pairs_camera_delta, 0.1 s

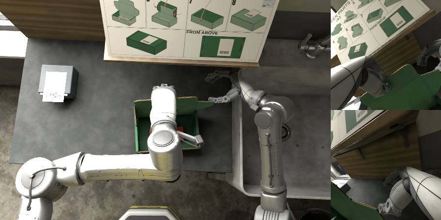R 155 -71 959, -82 17 55, -7 -98 20, 51, tips 13 17 134, 25 84 135, 6 85 135, -11 85 131. L 6 -31 852, -2 -6 100, 5 100 6, 0, tips 17 -42 133, 20 -55 135, 7 -56 134, -11 -57 131. Base. Camera 1079, 1 -20 -98

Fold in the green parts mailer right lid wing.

R: position x=-2 y=+10 z=-2 grip=-1 thumb thumb_x=+0 thumb_y=+0 thumb_z=+0 index index_x=+0 index_y=+0 index_z=+0 middle middle_x=+0 middle_y=-1 middle_z=+0 ring ring_x=+0 ring_y=+0 ring_z=+0 | L: position x=+0 y=+1 z=+6 rotation rx=-0.2 ry=+0.0 rz=-0.2 thumb thumb_x=-3 thumb_y=-23 thumb_z=-10 index index_x=+0 index_y=+19 index_z=-9 middle middle_x=-1 middle_y=+6 middle_z=-3 ring ring_x=+0 ring_y=+6 ring_z=-3 | base forward=+0 left=+0 turn_left=+0.0
